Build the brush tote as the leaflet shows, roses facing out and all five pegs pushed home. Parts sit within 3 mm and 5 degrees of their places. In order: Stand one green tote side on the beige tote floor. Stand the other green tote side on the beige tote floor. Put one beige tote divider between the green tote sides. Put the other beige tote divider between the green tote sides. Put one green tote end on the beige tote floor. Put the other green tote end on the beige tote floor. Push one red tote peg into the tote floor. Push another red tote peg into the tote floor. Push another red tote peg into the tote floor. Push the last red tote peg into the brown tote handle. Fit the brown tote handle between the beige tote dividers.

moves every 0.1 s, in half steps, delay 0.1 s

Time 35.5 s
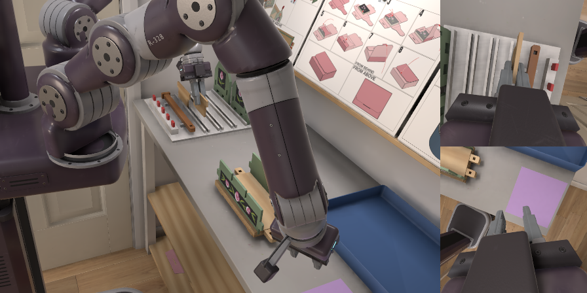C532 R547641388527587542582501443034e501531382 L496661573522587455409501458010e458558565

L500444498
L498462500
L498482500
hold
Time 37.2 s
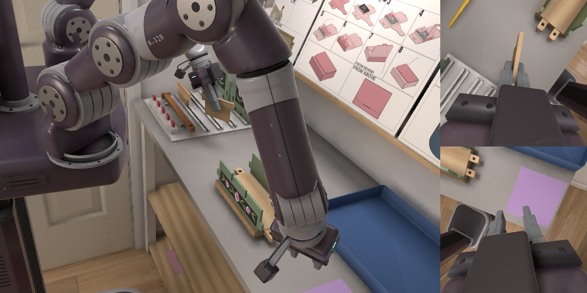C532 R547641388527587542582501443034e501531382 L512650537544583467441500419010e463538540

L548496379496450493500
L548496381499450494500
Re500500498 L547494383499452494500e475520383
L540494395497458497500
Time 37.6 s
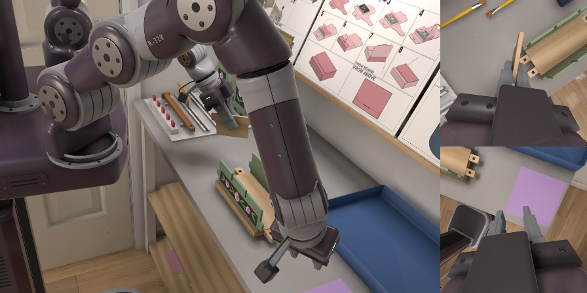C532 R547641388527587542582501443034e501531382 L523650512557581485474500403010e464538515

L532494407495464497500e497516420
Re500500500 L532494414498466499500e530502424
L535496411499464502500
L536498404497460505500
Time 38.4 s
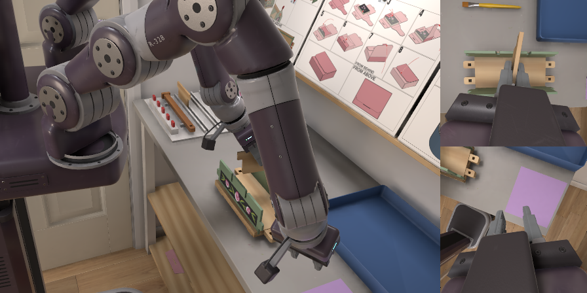C532 R548641388527587542582501443034e501531382 L538649472551585517531500405010e475540478

L510510467496486501500
L505504486498494499500
hold
hold
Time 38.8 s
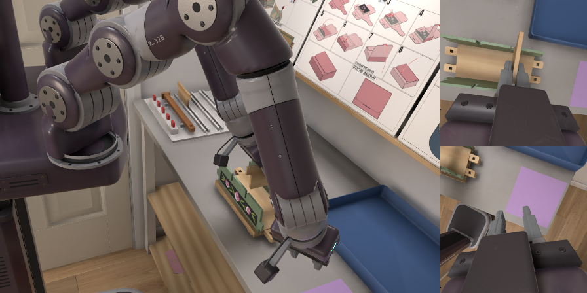C532 R547641388527587542582501443034e501531382 L540652463545587520542499409010e478545471

hold
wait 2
L499496504
hold
hold
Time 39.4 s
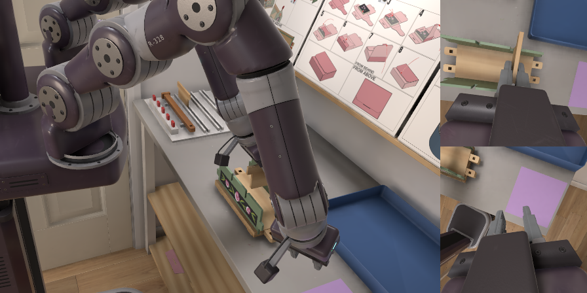C532 R547641388527587542582501443034e501531382 L541651463545587520542499409010e478545471

hold
L495502503502498501500
L493508506
L493510506502498501500
L495510503
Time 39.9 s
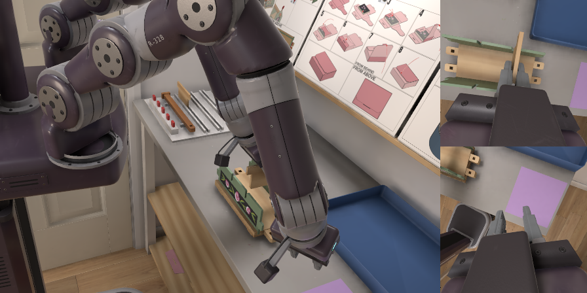C532 R547641388527587542582501443034e501531382 L540652464544587521543500410010e478545471

L496514501
L498518500
L498528500
L499536502
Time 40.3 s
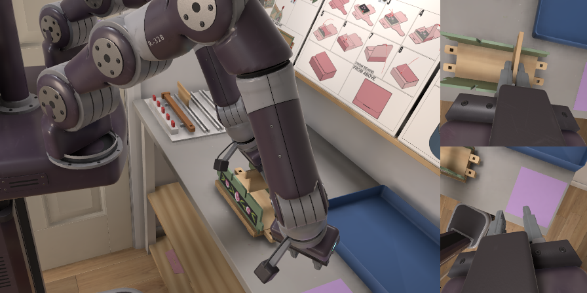C532 R547641388527587542582501443034e501531382 L540656464544587522544501410010e480549470

L497532503
L496524501
hold
hold
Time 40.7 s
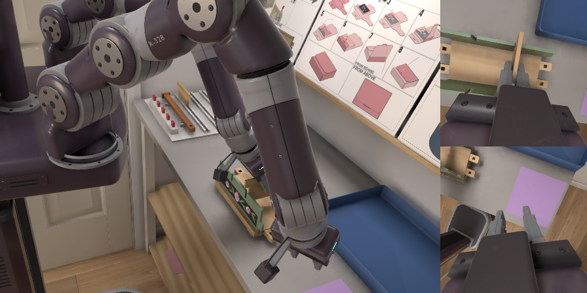C532 R547641388527587542582501443034e501531382 L540663464544587522544501410010e481554469

L499498502
hold
hold
L496504501
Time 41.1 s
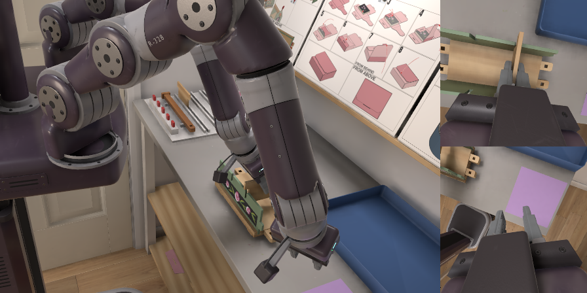C532 R547641388527587542582501443034e501531382 L540663464544587522544501410010e481554470

L496510501500500498500
L498512500
L498510500
L499512502
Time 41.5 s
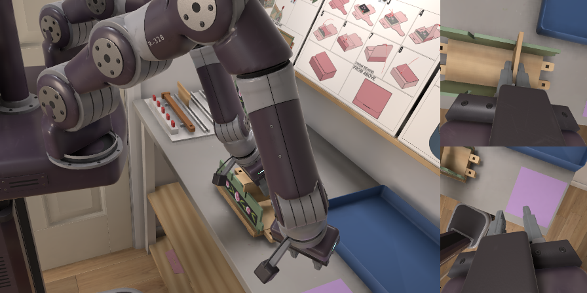C532 R547641388527587542582501443034e501531382 L540665464544587522544501410010e482556469

L499514502
L496516501
L496516501
L498512500
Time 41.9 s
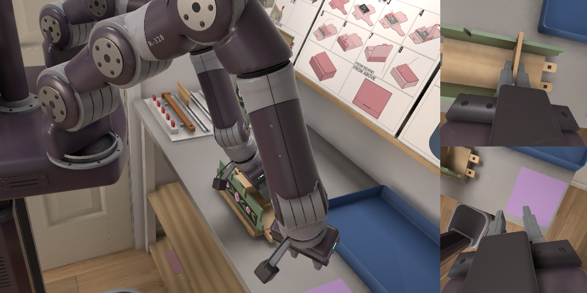C532 R547641388527587542582501443034e501531382 L540668464544587522544501410010e482558469

L499508502
hold
L496500501
hold
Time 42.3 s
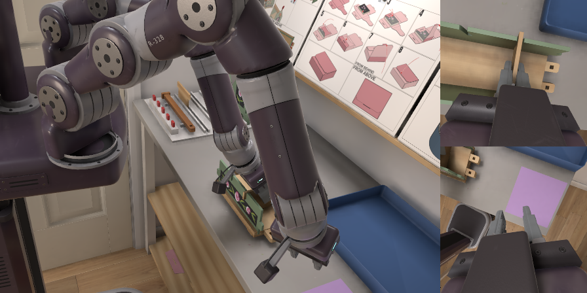C532 R547641388527587542582501443034e501531382 L540671464545587522544500410010e483560469

hold
L499498502
hold
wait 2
L498498500500500500514
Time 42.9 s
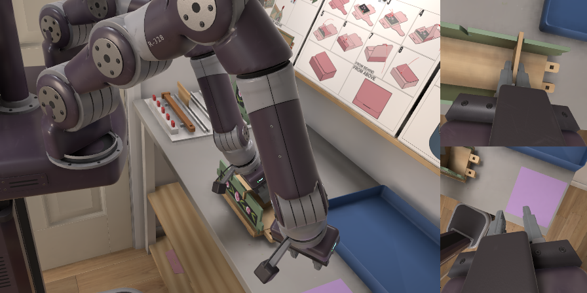C532 R547641388527587542582501443034e501531382 L540671464544587522543500410010e483560469

hold
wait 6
L496498501
hold
hold
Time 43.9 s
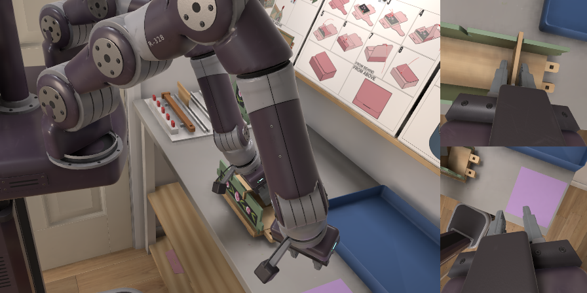C532 R547641388527587542582501443034e501531382 L540670464544587522543501410024e483560469

L497500503
hold
L496498501
L498484500
L498470500
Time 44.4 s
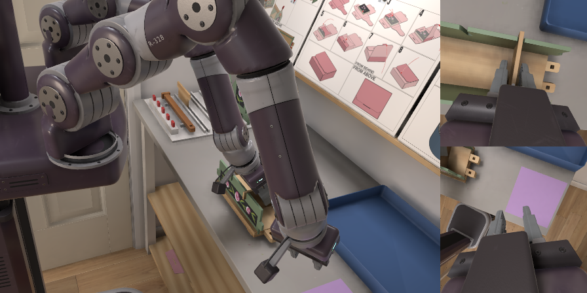C532 R547641388527587542582501443034e501531382 L540670464544587522543501410024e482559469

L498450500
L497436505
L485440531500490500500
L471454567500480500500
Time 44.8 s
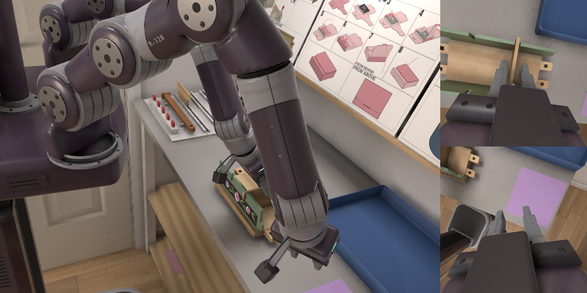C532 R547641388527587542582501444034e501531382 L540661464545587522543500410024e481552470

L459474599500472500500
L453490617500466500503
L449500624500462500500
L445502625500462502500
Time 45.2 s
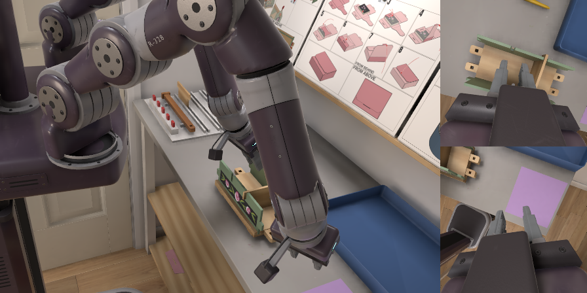C532 R547641388527587542583501444034e501531382 L533655482540587529559500419024e479543478

L445502625500462502500
L445500625502462501500
L445500625502462500500
L445502625502462500500
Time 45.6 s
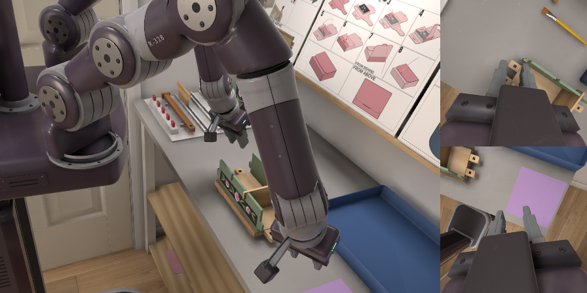C532 R547641388527587542583501444034e501531382 L522655507531587538578500438027e479540491

L445502625502460500500
L444502623500462502500
L444500623500462502500
L444500623502462501500
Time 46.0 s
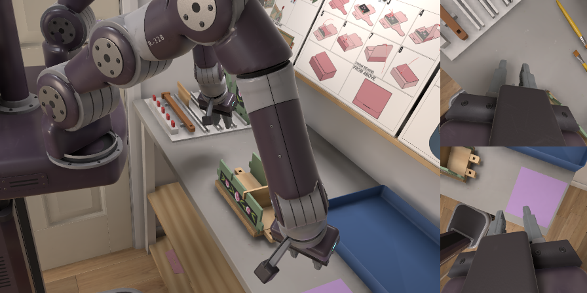C532 R547641388527587542583501444034e501531382 L512656533519587545592500461027e478539506

L444500623502462500500
L444500623502462500503
L444500623502462500500
L444500621502462501500
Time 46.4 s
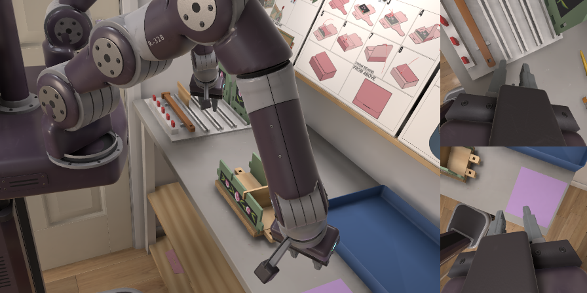C532 R547641388527587542583501444034e501531382 L501656558507587549599500487030e476540524

L446500621502462501500
L446500623502462500500
L446500623502464500500
L444500621502464500500
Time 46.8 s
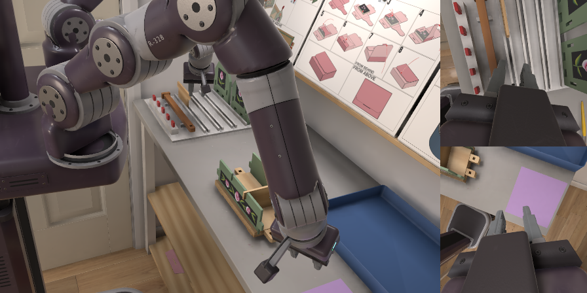C532 R547641388527587542582501443034e501531382 L490657583493587549599500514030e471542541

L448502614502466501500
L455504602502468501500
L468514570502478500500
L481524538502488500500
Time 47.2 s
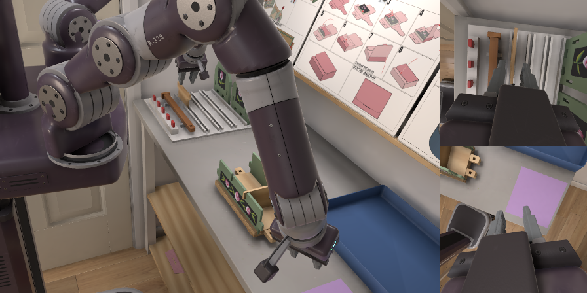C532 R547641388527587542582501443034e501531382 L479658608480587545592501540030e465548557

L491520515
hold
L500500500
hold
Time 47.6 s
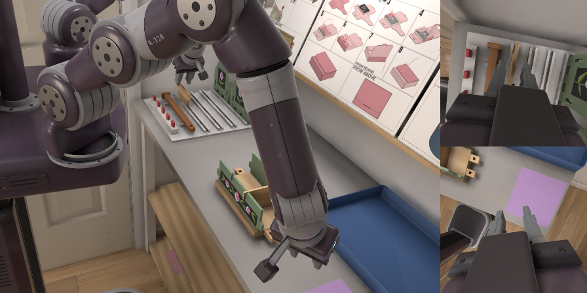C532 R547641388527587542582501443034e501531382 L477661611478587545591501542030e465551559

hold
hold
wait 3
L500516498
L500534498500500500496
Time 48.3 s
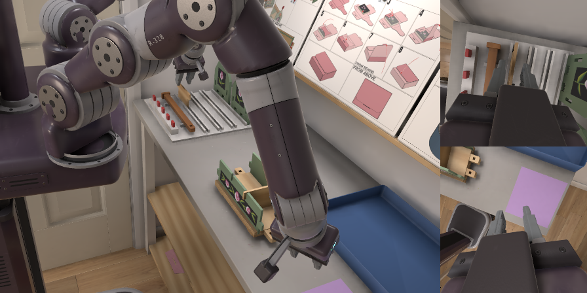C532 R547641388527587542582501443034e501531382 L477663611478587545591501542030e466552559

L500548498
L500552500
L498546499
L498532499
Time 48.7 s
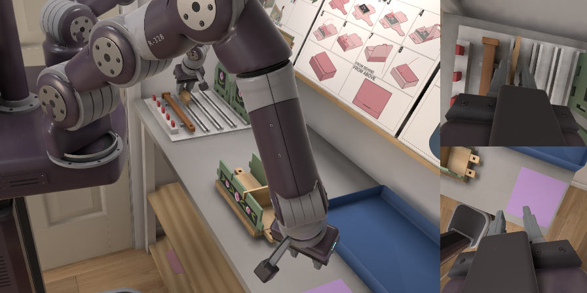C532 R547641388527587542582501443034e501531382 L478672611478587545591501542026e467559560

L498514499
hold
hold
hold
L500500500498500500474
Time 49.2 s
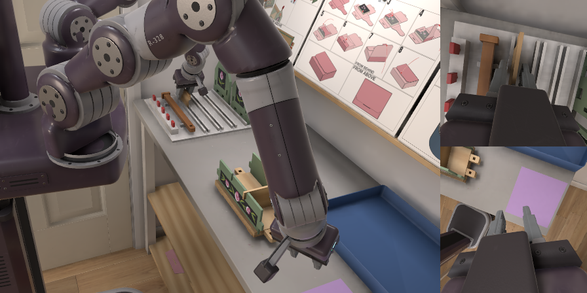C532 R547641388527587542582501443034e501531382 L477675611478586545591501542026e468563561

hold
L498498500
hold
L498496499
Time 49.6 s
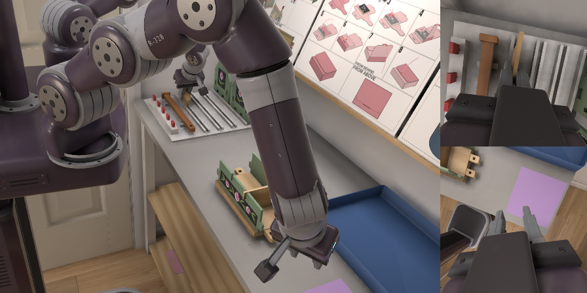C532 R547641388527587542582501443034e501531382 L478675611478587544591501542010e468563561

L498480499
L498462500
L498440500
L498424500
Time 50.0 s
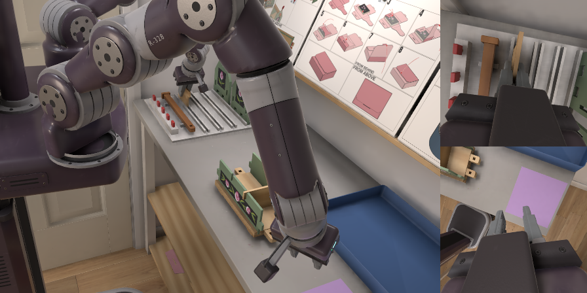C532 R547641388527587542582501443034e501531382 L478671611478587545591501542010e467560560

L498420499500498500500
L498426499
L498444500
L498464500
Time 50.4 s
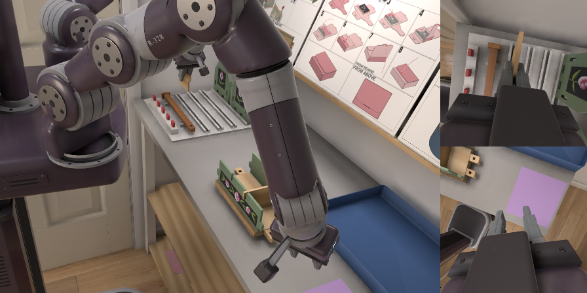C532 R547641388527587542582501443034e501531382 L478654611478587545591501543010e464545557

L498482500
hold
hold
hold
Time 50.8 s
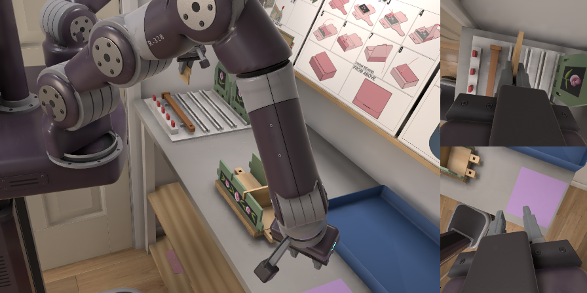C532 R547641388527587542582501443034e501531382 L478651611478587544590501543010e463543556

L502498491500504500500
L505498480500508500500
L511498470500510500500
L515498461500512500500
L522498441500520500500
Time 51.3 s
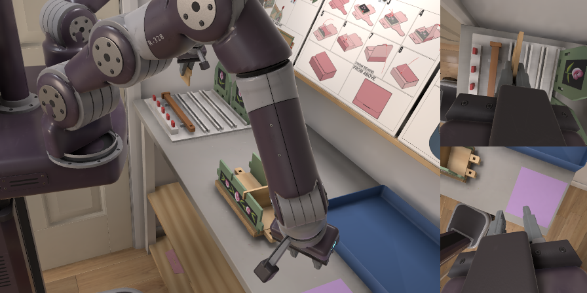C532 R547641388527587542582501443034e501531382 L479651608480587546592501538010e464542554

L531498420500528500500
L541498399500534498500
L546498385498538499500
L548498379498542500500
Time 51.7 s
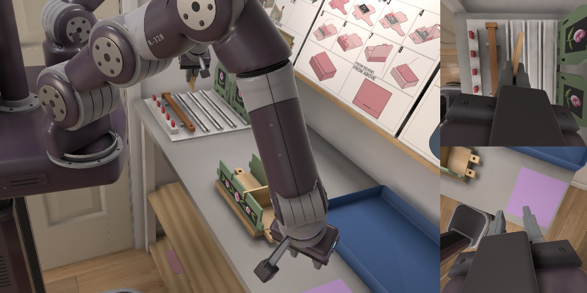C532 R547641388527587542582501443034e501531382 L486651592489586549598501520010e468538544

L548498381498542500500
L546500381498542500500
L546500381498542500500
L548498381498542499500
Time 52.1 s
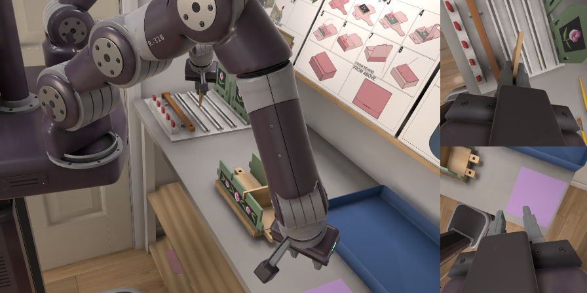C532 R547641388527587542582501443034e501531382 L497650567504586550600501490010e472535528

L548498381498542499500
L548498381500542500500
Re500500498 L548498381500542500500e502502425
L548498381498542499500
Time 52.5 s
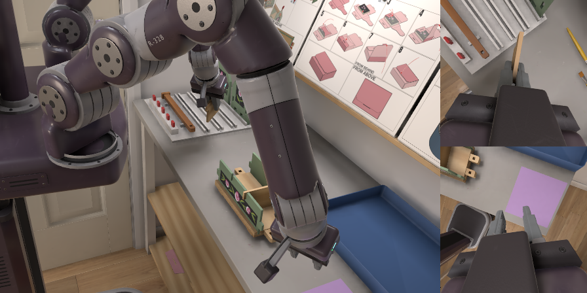C532 R547641388527587542582501443034e501531382 L507650542519586547592501461010e474534512

L550496378498542499500
L550496378498542499500
L550498378498542500500
L550496378498542499500
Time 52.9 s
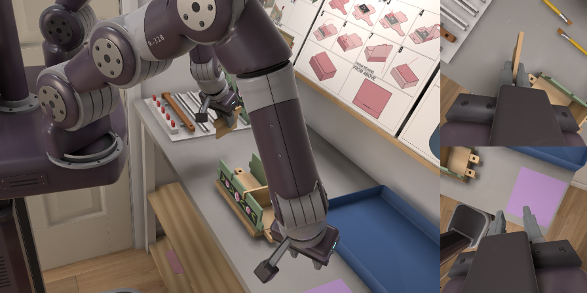C532 R547641388527587542582501443034e501531382 L518649516532586540577501436010e474534497

L548496379500542498500
L546496385500540498500
L539498400498536499500
L530504429498526499500
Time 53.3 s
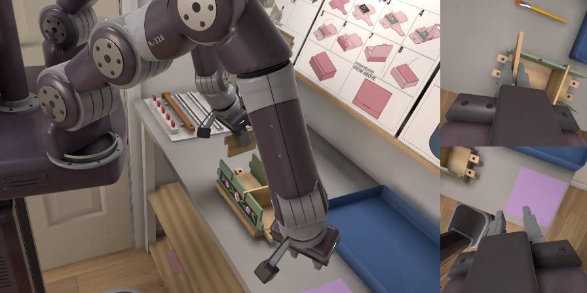C532 R547641388527587542582501443034e501531382 L528649491542586529555502416010e475536485

L516512457498516499500
L508510482
L501502496500502500500
L498498500
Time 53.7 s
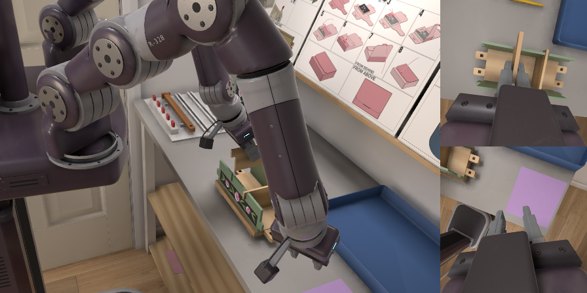C532 R547641388527587542582501443034e501531382 L532651481545586522543500410010e476539480

hold
hold
L498504500
L499510502498500500500
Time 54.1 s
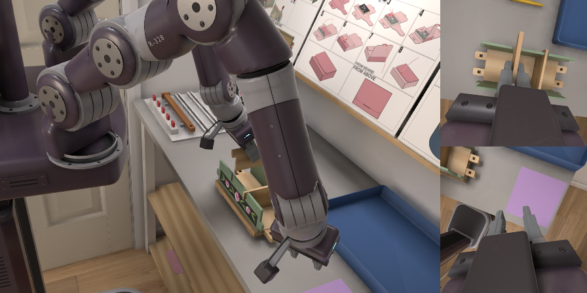C532 R547641388527587542582501443034e501531382 L532651480545586523543501410010e476539480

L499514502
L496516501
L496520501
L498526500
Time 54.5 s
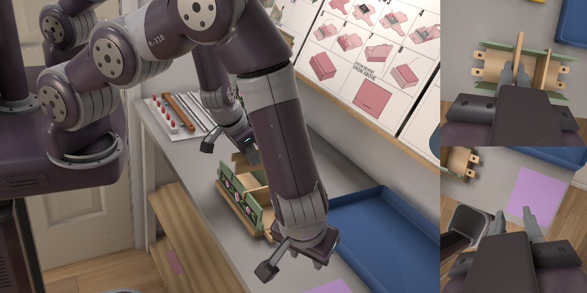C532 R547641388527587542582501443034e501531382 L532655481545587522544500410010e477542480

L498534500
L498536500
L498532500
L497528503
